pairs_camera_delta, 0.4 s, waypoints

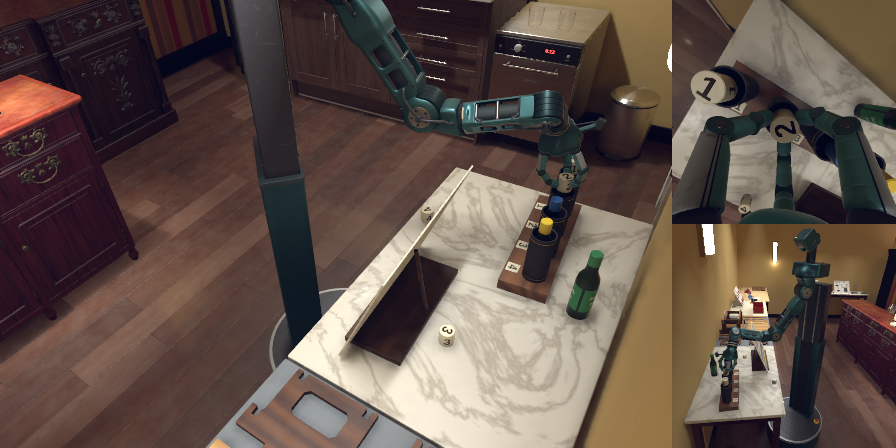R 559 -110 1249, 35 76 54, -47 64 -60, 32, tips 0 -24 152, 21 12 152, -21 12 153. Base. Camera 946, -7 -77 -64

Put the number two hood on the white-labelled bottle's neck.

position x=-3 y=-17 z=-13 rotation rx=+0.0 ry=-0.3 rz=+0.0 grip=+13 thumb thumb_x=+0 thumb_y=-8 thumb_z=+0 index index_x=+6 index_y=+3 index_z=+0 middle middle_x=-7 middle_y=+4 middle_z=+0 | base forward=+0 left=+0 turn_left=+0.0
